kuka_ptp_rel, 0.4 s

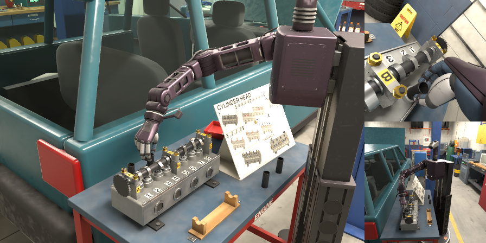R joints 72 9 -96 74 83 -40 -12, 498 136 956, 0 0 -100, 25 97 0, 19, tips 14 21 105, 20 53 105, 6 53 106, -8 35 52, -18 33 48. Torso joints 790. Base. Camera 214 1143 1559, 16 -90 -41, -98 -18 2

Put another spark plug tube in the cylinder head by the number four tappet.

GRIP(30.6)
SET_thumb({thumb_x -0.6, thumb_y -10.9, thumb_z 0.0})
SET_index({index_x 0.6, index_y 10.7, index_z 0.4})
SET_middle({middle_x 0.1, middle_y 10.8, middle_z 0.3})
